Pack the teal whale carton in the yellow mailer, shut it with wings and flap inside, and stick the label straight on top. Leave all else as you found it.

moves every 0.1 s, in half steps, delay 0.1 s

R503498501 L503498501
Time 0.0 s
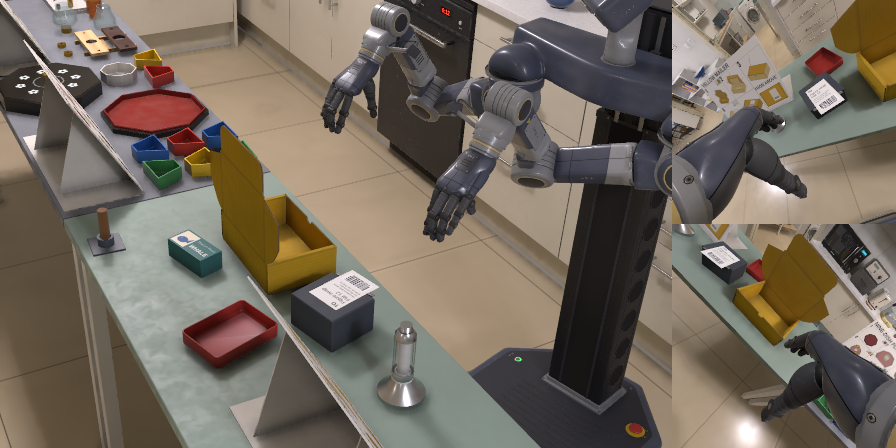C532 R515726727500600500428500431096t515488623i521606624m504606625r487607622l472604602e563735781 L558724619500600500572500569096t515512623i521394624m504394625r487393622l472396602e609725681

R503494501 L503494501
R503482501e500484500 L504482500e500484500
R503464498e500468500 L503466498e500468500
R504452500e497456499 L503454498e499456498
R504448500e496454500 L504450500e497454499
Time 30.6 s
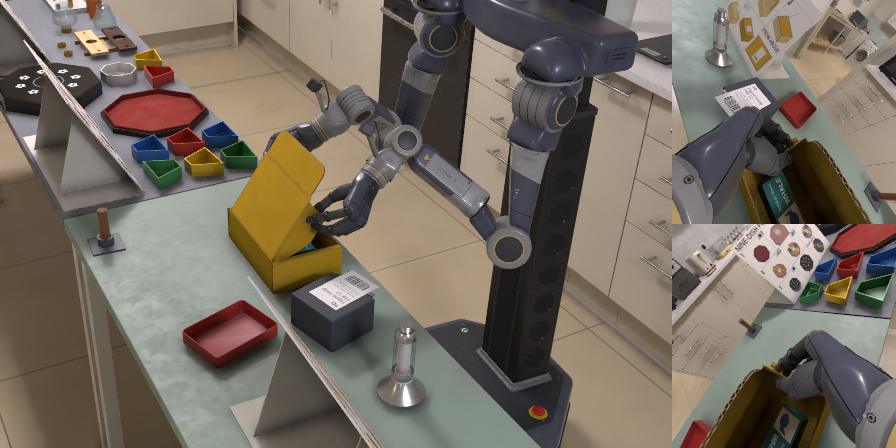C532 R468742694455548425426527561002t514536624i521552626m504554624r487552622l472560609e547759767 L495742645412548503489473596002t515464624i522447626m504447624r487450622l473446609e597759656

R508520498504492500500 L505518509498508497500
R507514496
hold
R503506494
Li498511496m500504498r500501499
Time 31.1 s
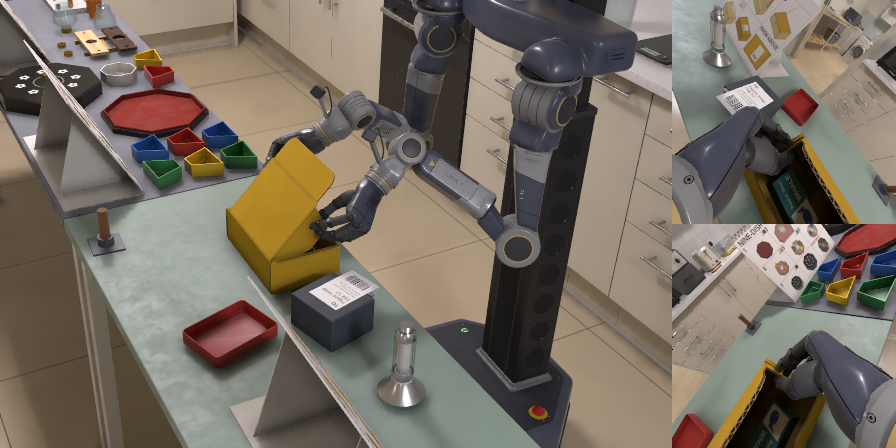C532 R469744695457549424423525559002t514536624i521552626m504554624r487552622l472560609e550760768 L496745646413550505491475596002t515464624i522447626m504447625r487450621l473446609e600760659

Rt503511497i499492497m500498499r501498499
Rt501504499i500497499m500499500r500499500
R502504495t500499500i500501500m500501500r500501500l500501500
R502504496t500498500i500502500m500502500r500502500l500502500
R502502496t500497500i500503500m500504500r500504500l500504500 Li498512495r501500500
R503498498t500496500i500503500m500505500r500505500l500505500
R506496503t501489500i500516499m500512501r500511499l500511500
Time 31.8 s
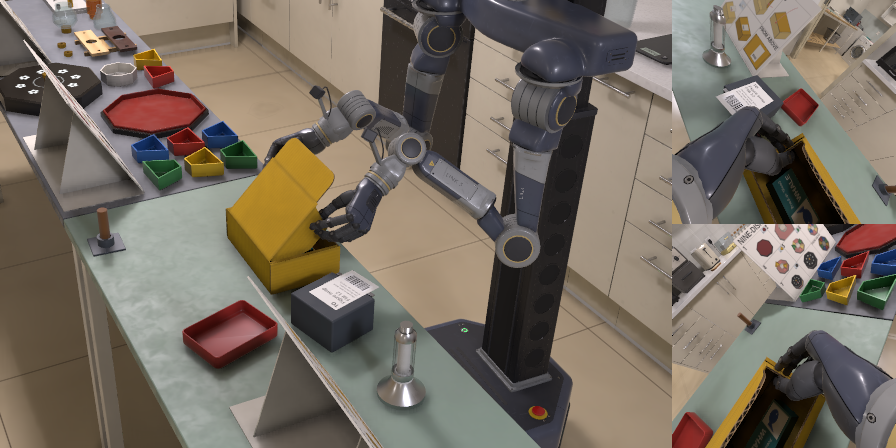C532 R470745695458550424423525559009t514533624i522556626m504557624r487555622l472563609e550760768 L496745646413550505491475596002t515464624i521447626m504447625r488450621l473446609e600760659

R516494512t501486500i500523498m500515501r500514500l500513501
R525490523t501490500i499520498m500513501r501511500l500510500 Lm500504498r499499500
R518486540i499507499m500507500r500511500l500504500
R505484553502498499500t500499500i500498501
R492480555503492498500i500496501r500504500
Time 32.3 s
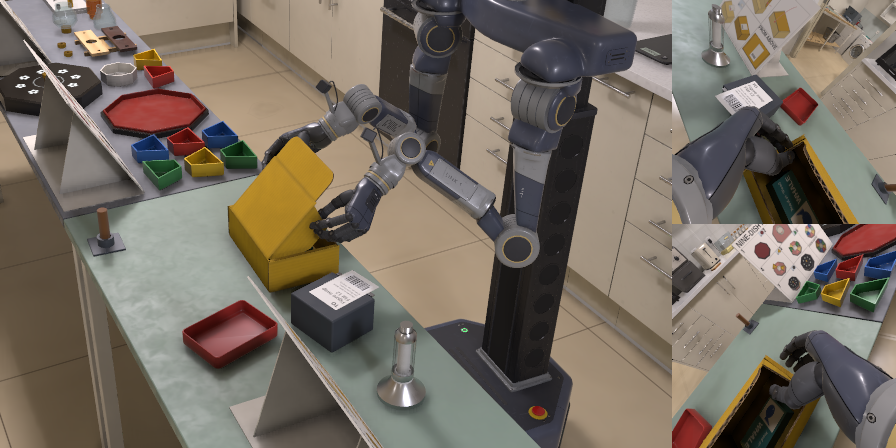C532 R473742701459550424423525558042t515519624i521578625m504574625r488573621l472577609e558760768 L496745646413550505492475597001t516464624i520448626m504447625r487448621l473446609e599760659

R486472549507488496500
R496462525512478493500 L499502503500502500500
R508454502517468493500
R515450489520464491500e382470514 L501502502
R518448483523462492500e372456513 L501502502502502499500
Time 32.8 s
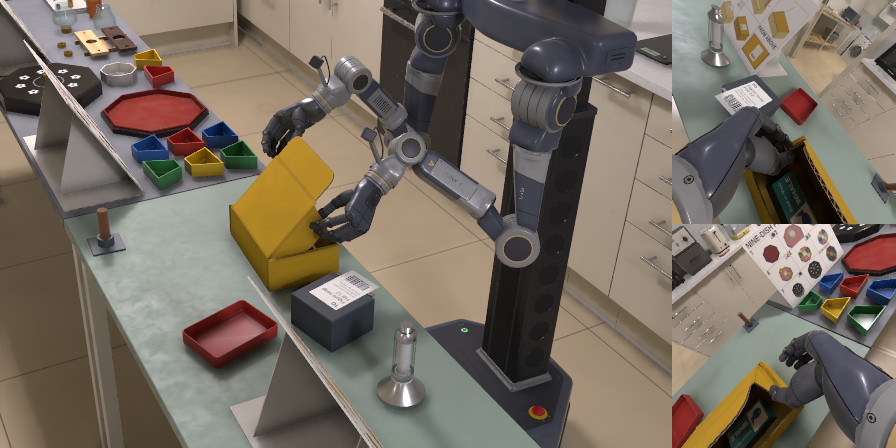C532 R474733708478560423414524544040t515519625i521575626m504574625r488575621l472577609e539757770 L496745646413550505492476597001t516464624i520448626m504447625r487448621l473446609e600760659

R519450477526462492500
R521450472526464492500
R522450467526464492500
R522450462528466493500e399414477
R521454456529468495500e398392498
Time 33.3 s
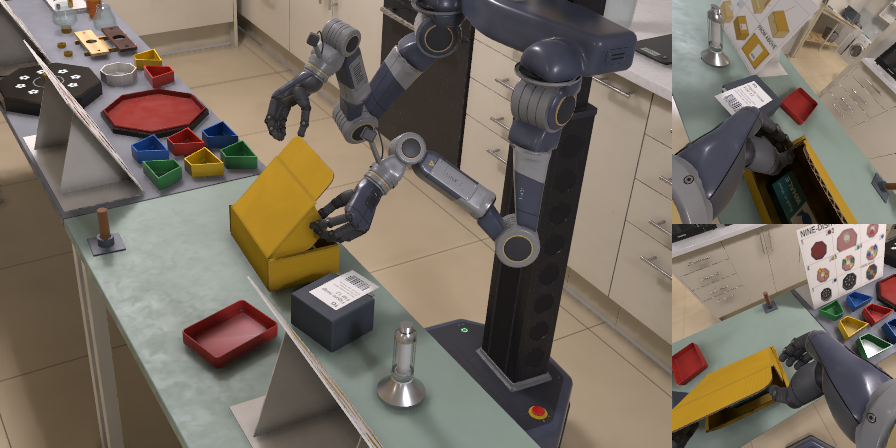C532 R480720701508578438404524517040t515519625i521575626m504574625r488575621l472577609e508738767 L496745646413550506492475597001t516464624i520448626m504447625r487448621l473446609e600759659

R521460451529470498500e409380506
R519468448529470498500e432390486 Lm500505497
R518476439528470500500e453404462
R519486432527468503500e466412457
R516494431526464506500e476412461
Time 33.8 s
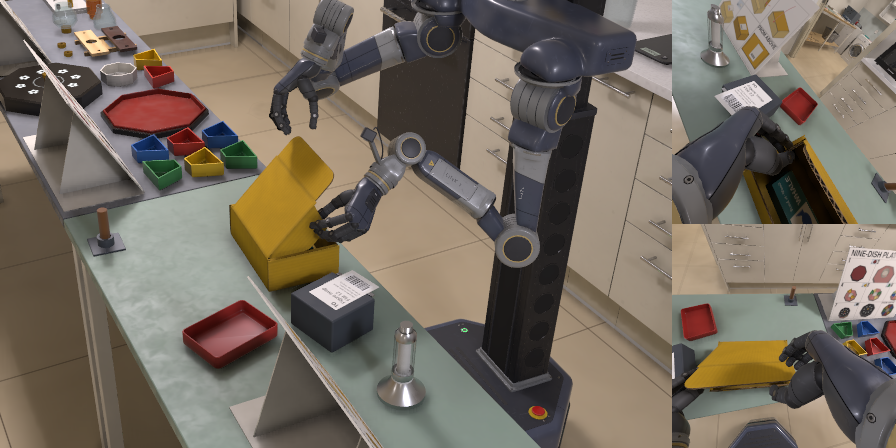C532 R486712687524592467403523496040t515519625i521575626m504574625r488575621l472577609e490708761 L496745646413550506492475597001t516464624i520448626m503447624r487448621l473446609e600760659

R516502438526464508500e482418469
R519510448522464510500e490428474
R523518459520462511500e495438482
R524522473517464513500e498456485 Lt502487496m501505497e500500496
R523522487514468513500e500482488
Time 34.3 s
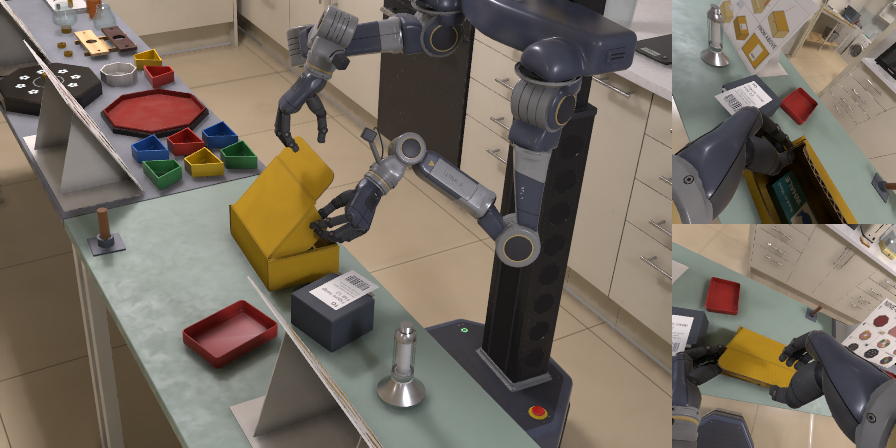C532 R491714674521598499408519467040t515519625i521575626m504574625r488575621l472577609e488689753 L496745646414550506492475597001t516464624i520448626m503447624r487448621l473446609e600759659

R520518495510474510500e501496490
R511508499505486504500
R505502502
R501500502500500500500
R501500502
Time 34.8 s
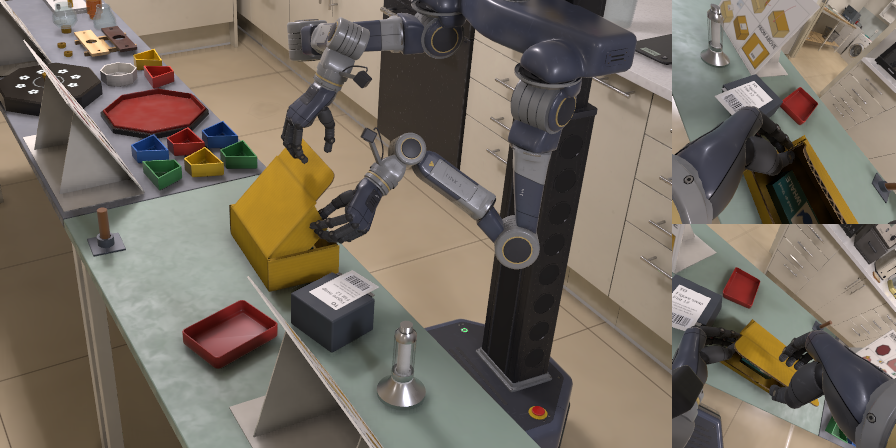C532 R494718673515599508413517454040t515519625i521575626m504574625r488575621l472577609e488689752 L496745646414550506492475597001t515464624i520449626m504447624r487448621l473446609e599760658

hold
hold
R501502502503502494500t500492500i500508500m500508500r500508500l501506500 Lt501493498i500505498m500503499
R499508503506504487500t500484500i500516500m500517500r500516500l501513500 Lt499500500i500501500m500501500
R499512503508504482500t500477500i500523500m500522500r500523500l500518497e500494500 L500500504t500502500i500499500m500498500r500498500l500498500
R498512501510504481500t500477499i500520500m500523500r500520500l500516494e499480498 L500498504t500502500i500497500m500497500r500497500l500497500
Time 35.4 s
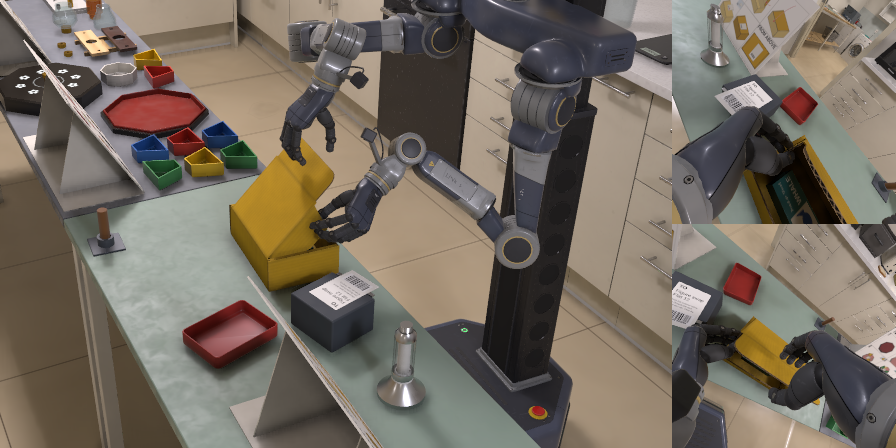C532 R494719673522597511414524456064t515508625i521587626m504586626r488587622l473588609e488688751 L496745646414550506492475597003t515465625i520448626m504447624r487448621l473446609e600759658

R497512502510504481500l499513494e501488493 Lt500503500i500495500m500496500r500495500l500495500
R498512504510504481500i500506499r500507500l499507497 L501496502t500507500i500488500m500492501r500489500l499490500e496500498
R497508502507504484500i500503499l499506497 L504494502t500514500i500483499m500485501r500484500l500485500e503494501
R498510501505502488500m500501500 L509496504t500515500i500481500m500482501r500482500l500483500e505498504
R500508500504500491500 L522492506t500510500l500488500
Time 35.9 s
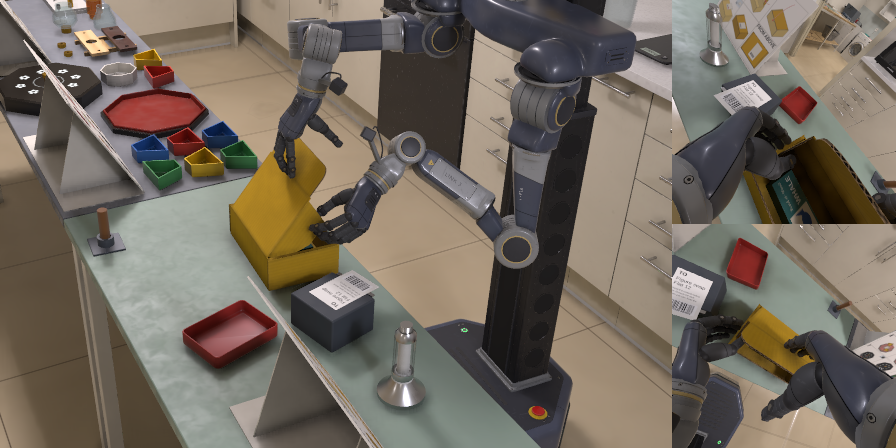C532 R493722673538591518418542462096t515489623i521604625m504605625r487606622l472603603e488687750 L496745647414550507493475597029t515476625i520432625m504434625r487432621l472431609e600760658

R497506499503500494500 L533488506m500493500r500493500l500493500
R497504499503500494500i500504499 L542486490l500497500
R498504501503500494500i500505498 L545486470500502500500
R500504500503500494500 L536488454499506498500
R499506498m500499500 L524490449500512496500
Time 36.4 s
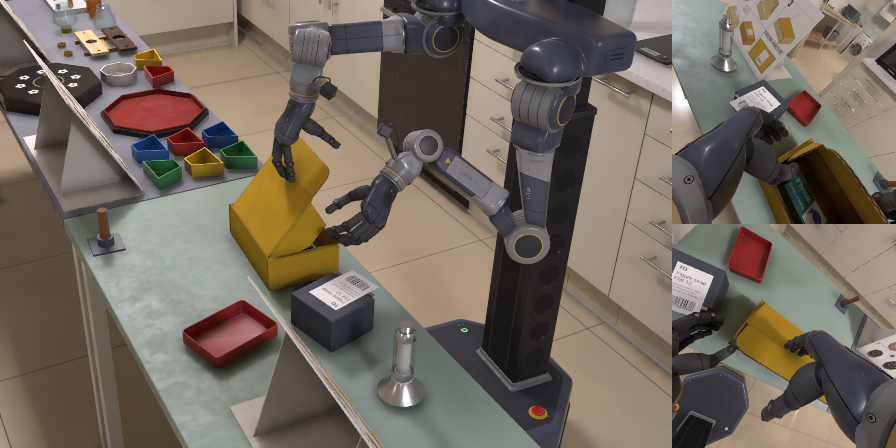C532 R492723673544587520421549463096t515489623i521606624m504606625r487606622l472604602e489688748 L506742643414550508494475597046t515484625i520423626m504423625r487423621l472421609e608760667

R496506498502500496500i500499501 L504494459501526493500
R497504499502500496500 L485496474499538489500
R497504499502500495500m499499500 L475498484498546488500
R497504499502500495500 L472500491497550486500
R500504500502500496500 L469498494494550485500
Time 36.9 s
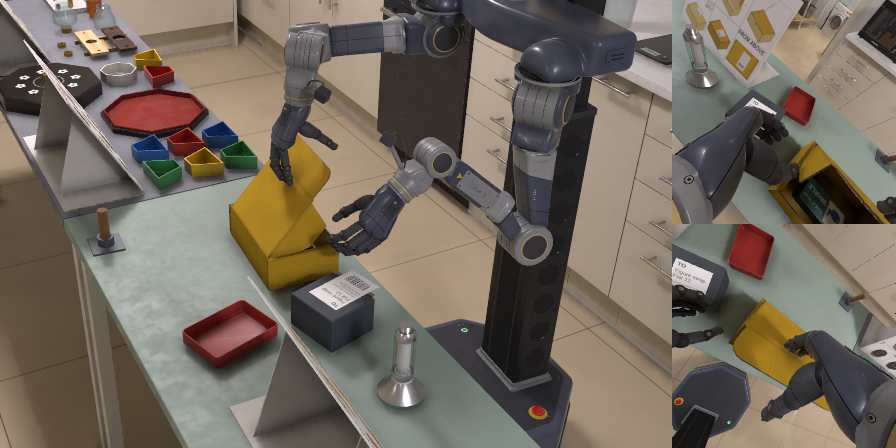C532 R491724672548585522423553464096t515489623i521605624m504605625r487606622l472604602e489688746 L503741636426558534523475594046t515484625i520423626m504423625r487423621l472421609e602759657

R498504501 L470498496494550485500e463474415
R498504501501500497500m500501500 L469498497493550488500e467470418
R498504501501500497500 L469500497491548489500
R500504500501500497500 L467498498488548491500
R501502502501500497500m501500501 L466498501486548492500
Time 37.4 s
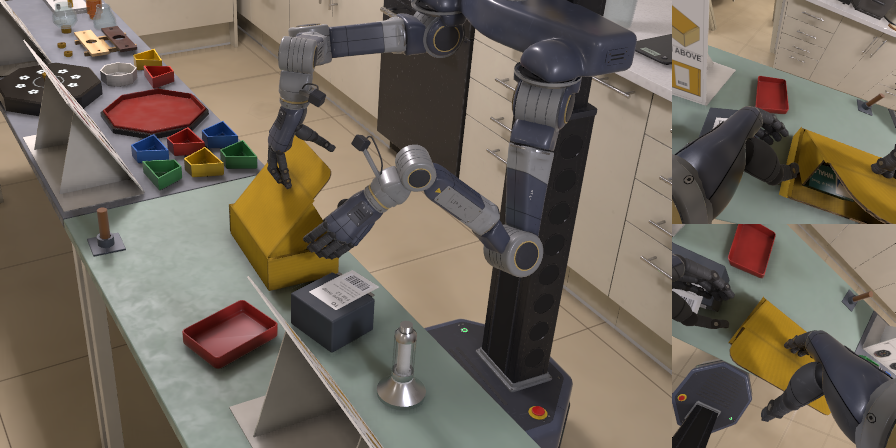C532 R490725672549584523424555465096t515489623i521605624m503605625r487606622l472604602e489689745 L495742635457570557561476575046t515484625i520423626m504423625r487423621l472421609e591751635

R501502502501500497500 L464500502484548493500
L463500503483548494500
L461500504482548496500
L459500505481548499500
L458498508481546504500
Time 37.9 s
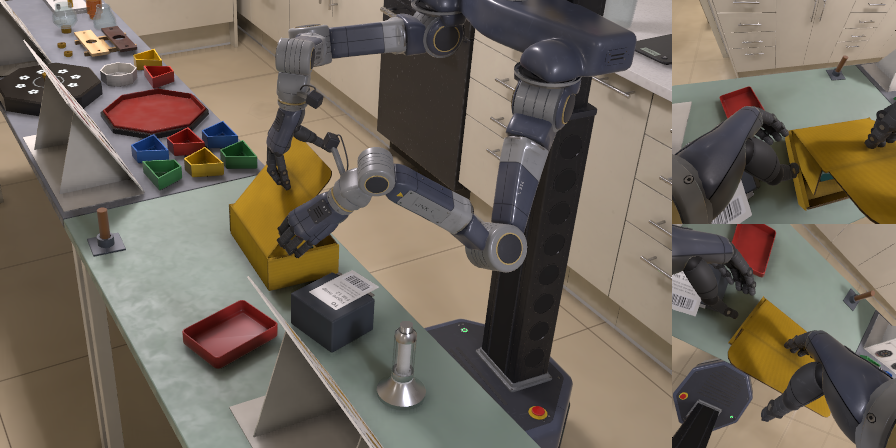C532 R490726672550583524425556465096t515489623i521605624m504605626r487606622l472604602e489689745 L486743635490581558589481542046t515484625i520423626m504423625r487423621l472421609e578738623

L459498509481546506500
L460500514479546507500
L459500517480544509500e454456492
L459500521481544511500
L459502525481544511500
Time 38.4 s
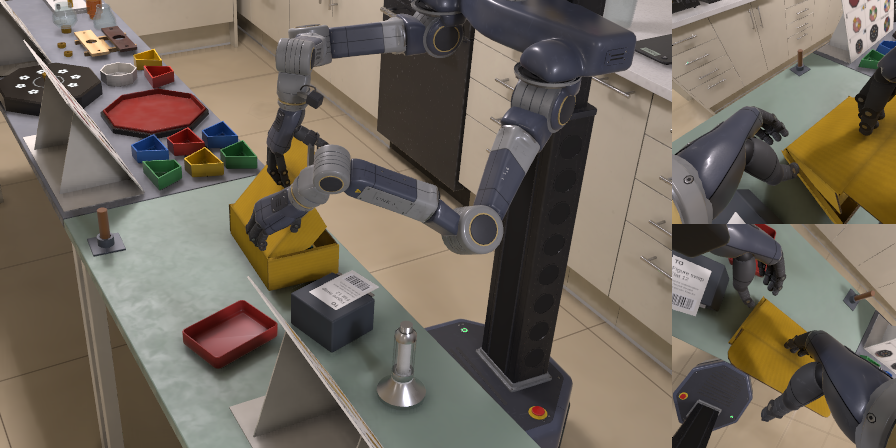C532 R490726672550583524425556465096t515489623i521605624m504606626r487606622l472604602e489689745 L474743638508590542600491502046t515484625i520423626m504423625r487423621l472421609e566726621

L459502530482546513500
L460504534483548514500
L462506535483548514500
L468508537484546516500
Rm500500499 L476512534485546518500
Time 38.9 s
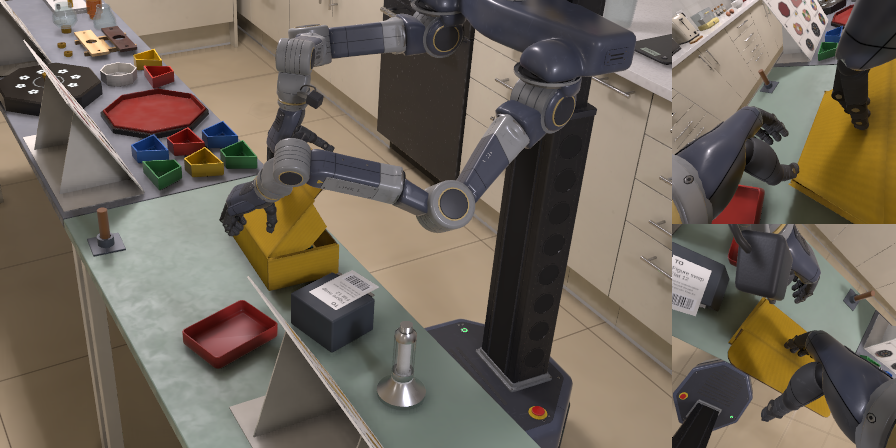C532 R490726672550583524425556465096t515489623i521605624m504606626r487606622l472604602e489689745 L463745646511597522591499458046t515484625i520423626m504423625r487423621l472421609e553717626

L480516530485546518500
L487520526487544517500
Rm500499500 L495524524489542518500
L500524516491536517500
Rm500499501 L504520511494528513500
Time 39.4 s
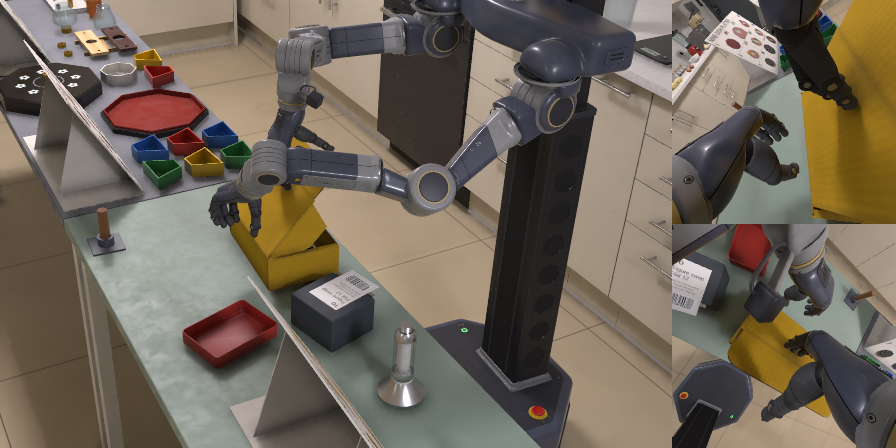C532 R490726672551583524425556465096t515489623i521605624m504606625r487606622l472604602e489689745 L458751652501600507565505424046t515484625i520423626m504423625r487423621l472421609e547715632

L506510506495516507500
hold
hold
hold
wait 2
R500500500 L510502506
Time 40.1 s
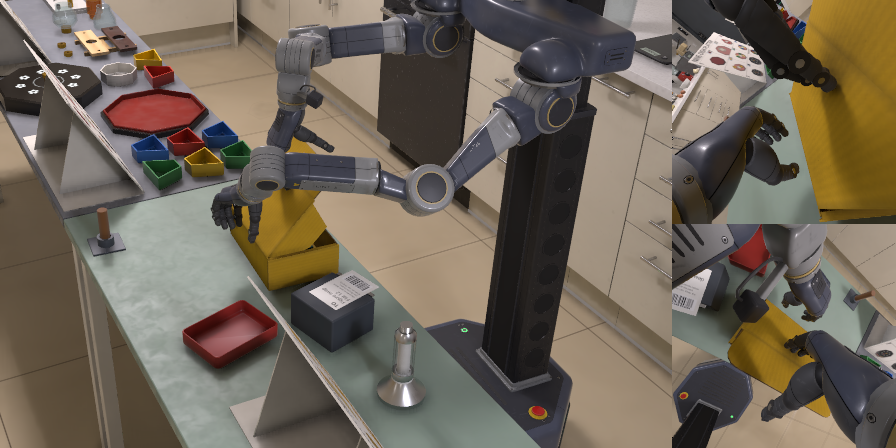C532 R490726672550583523425556465096t515489623i521605624m504606625r487606622l472604602e489689745 L458753653497600504557505418046t515484625i520423626m504423625r487423621l472421609e547716632

R496502500501500497500m499499500 L517506509
R493502499 L517510509
R493502499 L512510509e509508495
R493504499 L508510507
R492506498499500503500 L506510503
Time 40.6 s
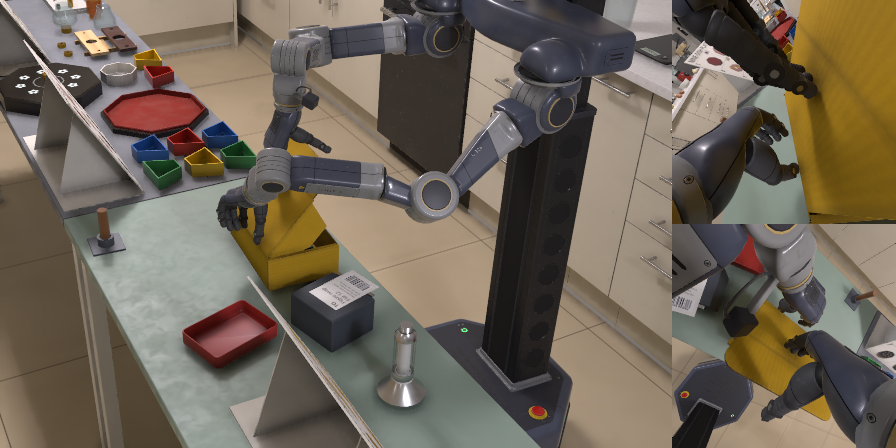C532 R488727671552582524425557465096t515489623i521605624m503605625r487606622l472604602e490689744 L461755655497600504557505418045t513483625i520423626m504423625r487423621l472421609e550719631

R494510497498500508500m501500500
R497512499495500512500 Lt502500500
R501514502493500516500 Lt503500500
R505518504489500520500m500501500
R508522507485500529500t500505502
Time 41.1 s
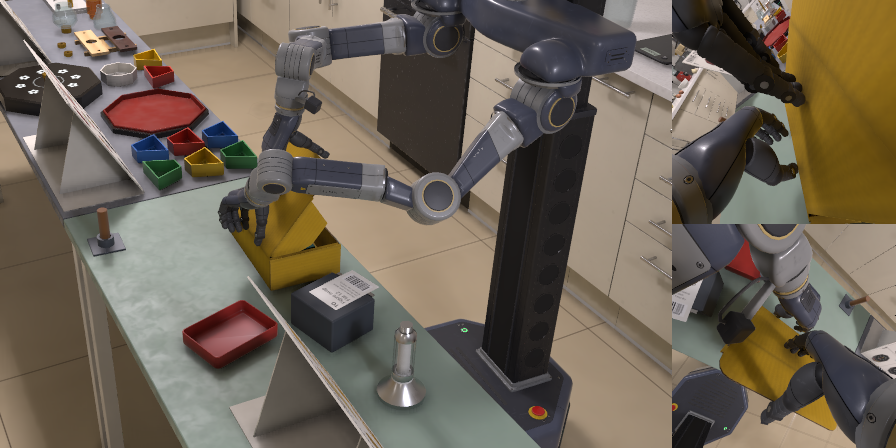C532 R487730671542588520420547462096t515484622i521605624m504605625r487606622l472604602e489691748 L461756655497600504557505418045t513483624i520423626m504423625r487423621l472421609e551720631

R512528509483502539500t501508503e493514541
R515534510481502543500t500512504e495514540 Lt504500500
R517538509480500541500t501515505
R513538506481500539500t502517506 Lt507500500
R506538503484502537500t503518506 Lt508500500i501500499
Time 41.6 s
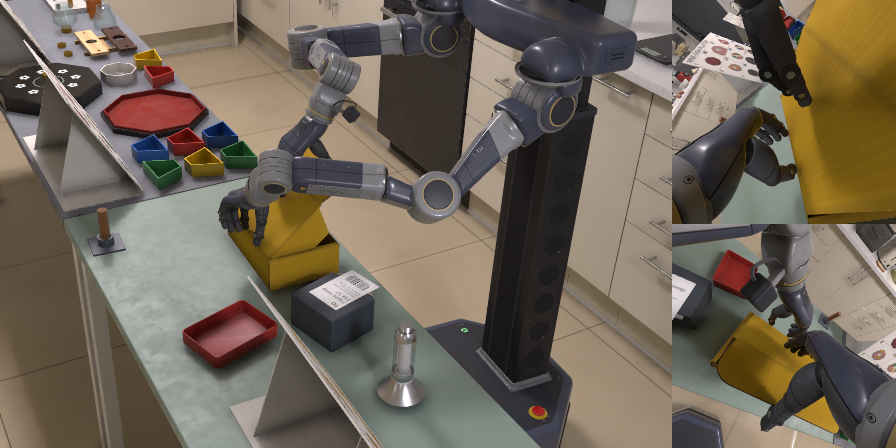C532 R490737673508600504410509457096t513481620i521605624m504606625r487606622l472604602e488696758 L461756655496600504557505418045t511483624i520423626m504423625r487423621l472421609e550719631

R497536499486502531500t504519506 L504504502t510500500
R489532497486502528500t504522507e501512506 Lt512500501
R483530494491502524500t504523507 Lt514500501i502501500
R481526490492502518500t503520505 Lt515500501
R479528491494502510500t503516504 Lt516500501
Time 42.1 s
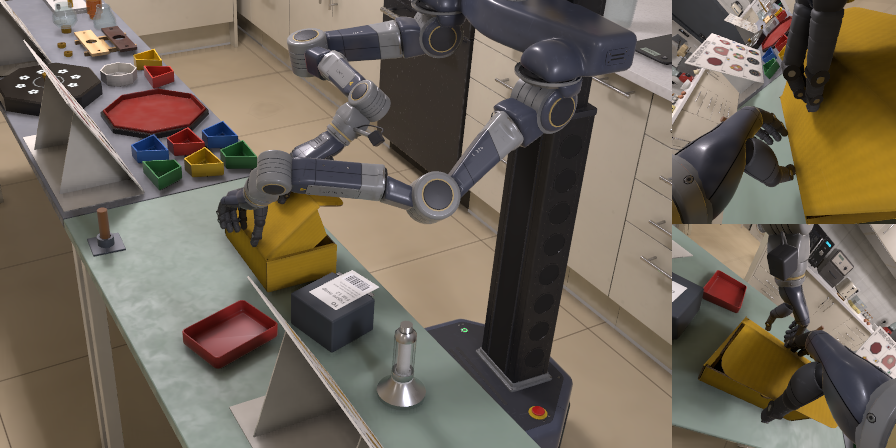C532 R488745672482598491412480458096t515490624i521607624m504608624r487607622l472604602e488699759 L460756654496600504557506418045t509483624i521423625m504423625r487423621l472421609e550719631

R476530491498502504500i500497501m500496501 Lt516500501i501501501
R473528490502502499500t503510502i500496501m500495501 Lt516500500
R472526488503502494500t502506501i500495501m500494501r500497501 Lt513499500
R475522489504502491500t501502500i500496501 Li499500500
R482514492502500492500t501498500i500497502m500495502
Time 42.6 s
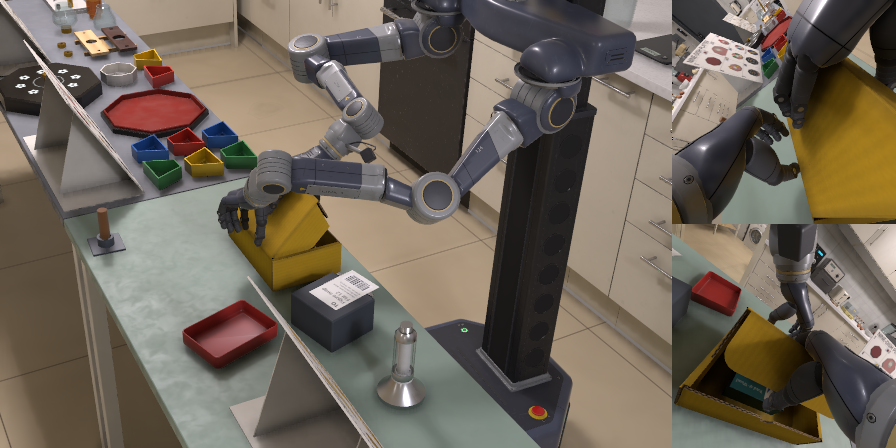C532 R481751669479597490412477459091t517500626i521605624m504606625r488606622l472604602e489702759 L461756654496600504557505418046t517484625i522424626m504423625r487423621l472421609e550719631

R504502502495500507500t500496499i500497501r500500499e500498500
R526490513489502525500t500496499i500499501r500501500 Lt508499499
R539482519488500528500t500497499i500502500m500499500r500501500 Lt505498499
R543478519490500522500t500497499m500502499 Lt502499500
R539474519t500498499 Lt500499500
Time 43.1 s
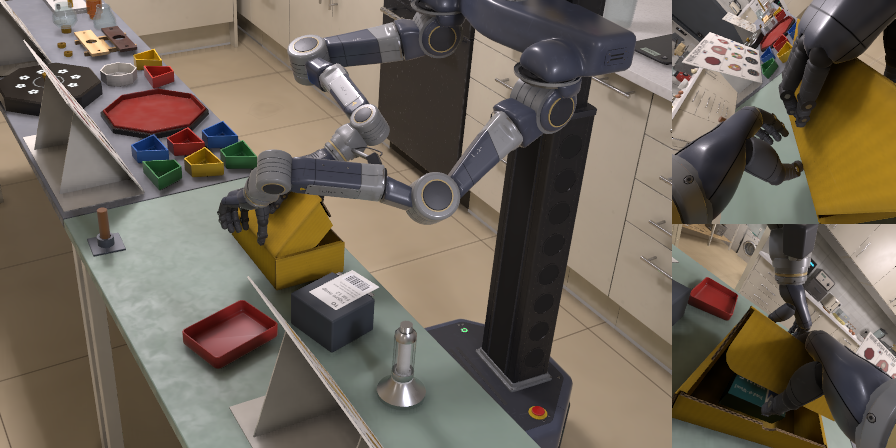C532 R486749671466593484416462460096t516493624i521604625m504603626r488606622l472604602e489703758 L461756655497600504557505418045t523483624i521423626m504423625r487423621l472421609e550720631

R535474517499502498500t499498499m500502499e499490494 Lt499499500
R528472514507502484500i500502499 Lt497499500
R522470510515500473500t499498500 Lt496500500
R510474506518500462500t499498500 Lt494500500
R501478502521500456500 Lt493500500
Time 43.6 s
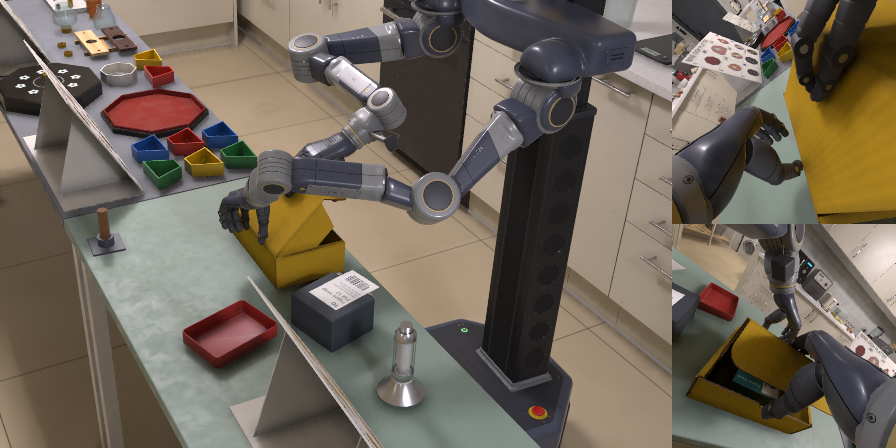C532 R493742674477597490412475459096t515489623i521604625m504606625r488606622l472604602e488700758 L462756655497600504557505418044t522483624i521423626m504423625r487423621l472421609e551720631

R494484497520500459500e496484498 Lt493500501
R490490494515500466500 Lt497500500
R487494494512500472500
R487498494509500479500i500503499
Ri500504499 Lt500501500
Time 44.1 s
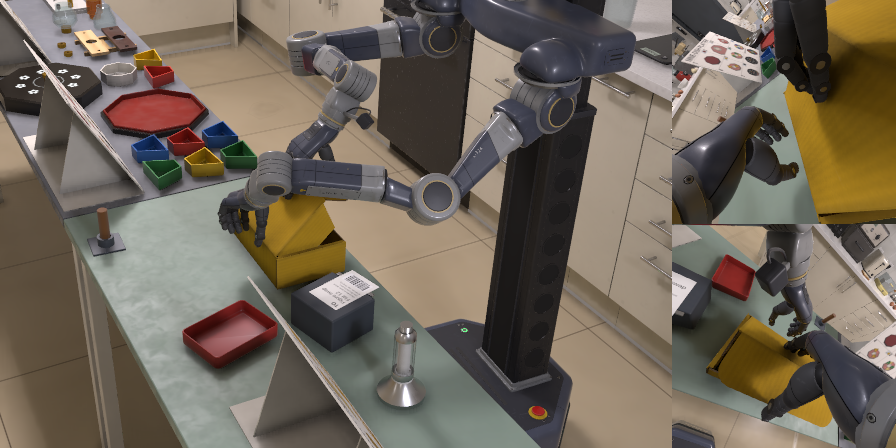C532 R492739673511599505410512458096t515489623i521603625m504606625r488606622l472604602e488698757 L461757655497600504557505418044t515483624i521423626m504423625r487423621l472421609e551720631

R500500500501500497500
Ri500502499
Ri500499500
hold
hold
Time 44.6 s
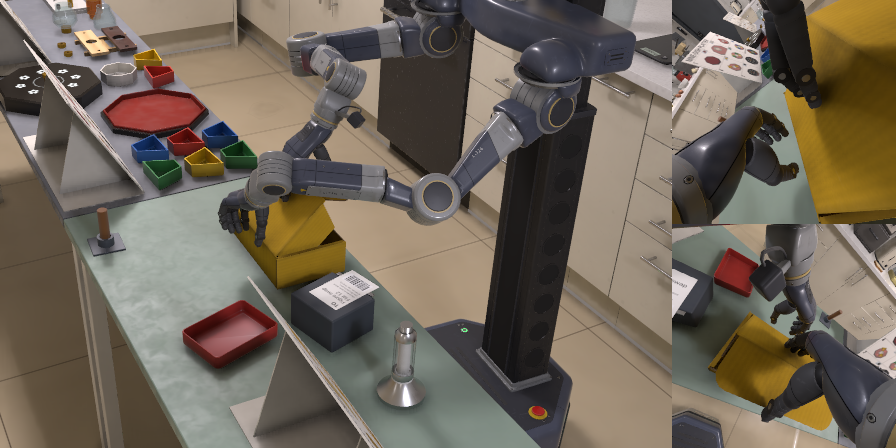C532 R491739673514599506410515458096t515488623i521605624m504606625r488606622l472604602e488698756 L461757655497600504557505418045t515483624i521423626m504423625r487423621l472421609e551720631

R501502502t501501500
R499502503
hold
Rm500500501
Rt500502501
Rm499499501
hold
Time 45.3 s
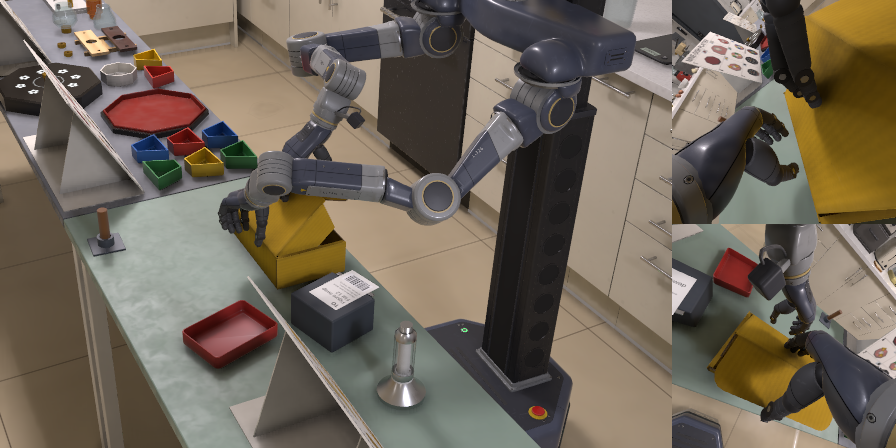C532 R491739673513599506410514458096t516488623i521605624m504606626r488606622l472604602e488698757 L461757655497600504557505418045t515483624i521423626m504423625r487423621l472421609e551720631

hold
R504496502502498496500t499502500 L504494500500496500500
R505492502504494495500m500499500 L507488501500492500500
R505490502505494493500 L513490502500494500500
R503488501504494491500t500499500 L514492504500496500500
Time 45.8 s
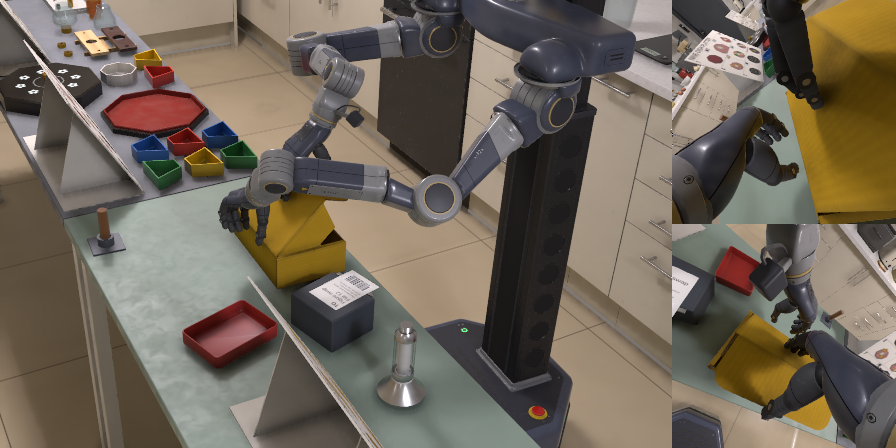C532 R491738673516598508412518456096t515490623i521605624m504606626r488606622l472604602e488697756 L462755655497600504560505420045t515483624i521423626m504423625r487423621l472421609e552721630

R497492499503496489500 L513498506
R491498500505500488500t500499500 L511504507
R488502500506500490500 L508508502
R490502499505500493500 L505508502t501500500
R496500500503500494500 L505508502
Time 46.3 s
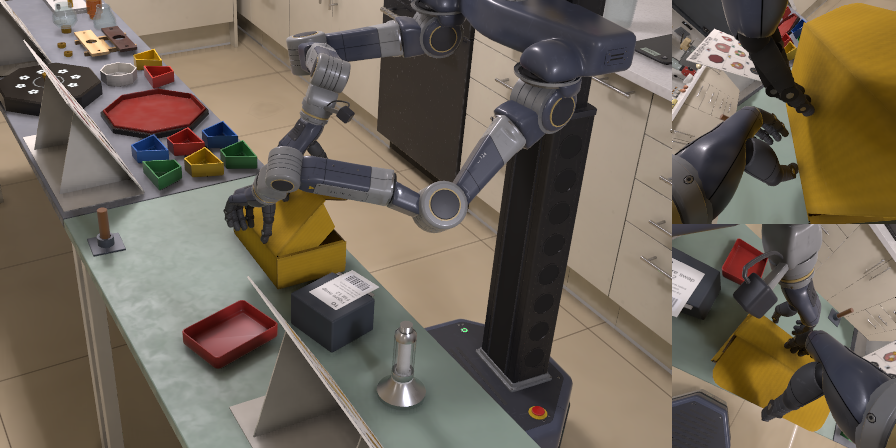C532 R489737673525596513415529455096t515489623i521605624m504605626r488606622l472604602e488697755 L464756656497600504561505421045t513483624i521423626m504423625r487423621l472421609e554724630

L503504501
Lt502500500
hold
R503498501499500503500t500508501i500493501m500497499r500496500l500497502 Lt503501501
R504496502494500510500t500515501i500484501m500489499r500489500l500491505
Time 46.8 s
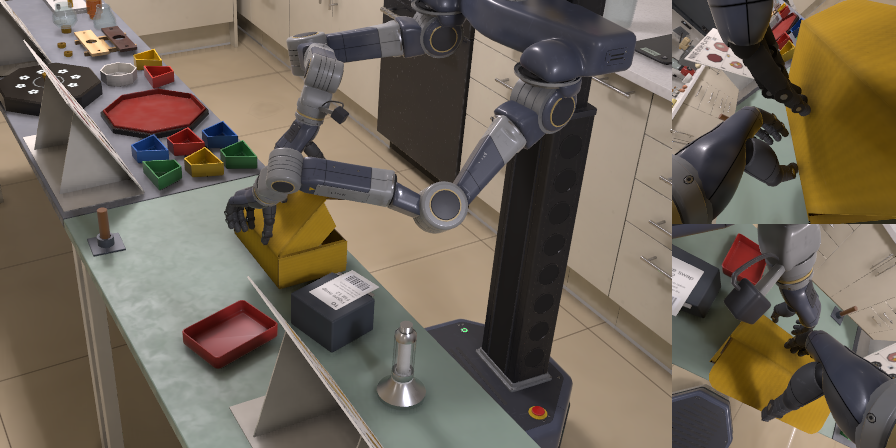C532 R489737673527595514416530456096t515491624i521603625m504604625r488605622l472603603e488697755 L465756656497600504561505421045t514483624i521423626m504423625r487423621l472421609e554723630

R505496504490500519500t500514501i500485501m500488500r500489500e497494515
R507502505488500523500t500511500i500489500m500487500r500489500l500491504
R508508507488498523500t500504500i501500500m500494500r500490500l501491503 Lt503501500
R511516507488498523500t500505500i500503500m500495500r500496500l500497501
R513522506488500523500t500508500i500494500m500498500r500494500l500495501
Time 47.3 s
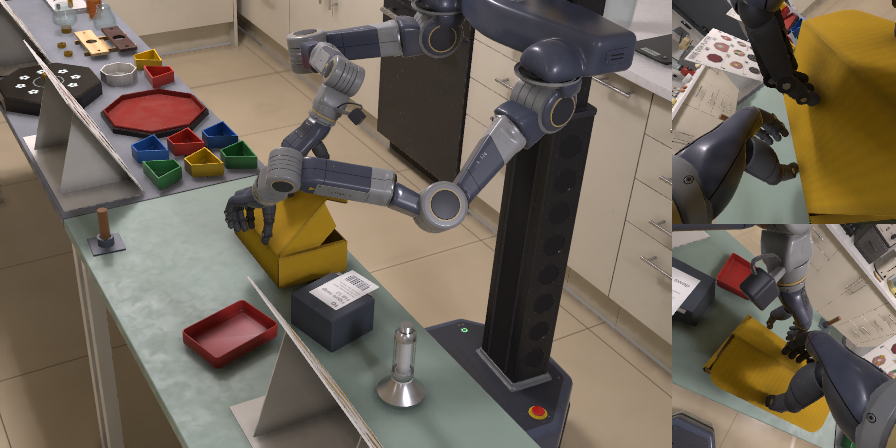C532 R490738674506600503412507453071t516505624i521591625m504590625r488588622l473589609e488698760 L465756656497600504561505421045t514483624i521423626m504423625r487423621l472421609e554723630

R510526506490500522500i500493500
R506526503489500520500t500507500i500494500m500498500l500496500
R503522501489500520500t500507500i500495500m500497500r500497500l500497500e501512511
R497520499489500520500t500508500m500497500e502510508
R495518498489500520500t500508500i500497500r500497500l500498500e503510505 Lt504501500
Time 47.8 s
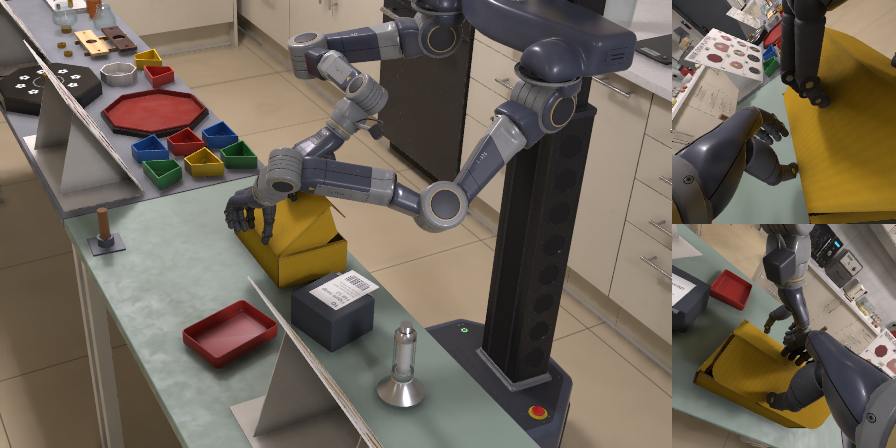C532 R490744674485599492413483453061t515509624i521584625m504586625r488583622l472584609e488702763 L465756656497600503561505421045t514483624i521423626m504423625r487423621l472421609e554723630

R494518497490502519500i500497500m500498500r500497500l500497500
R491514496491502517500t501507499i500496500m500497500r500497500l500497500
R490512494494500513500t501507499i500496500m500497500r500497500l500498500
R488510495496500509500l500498500
R488508495497500506500t501503500
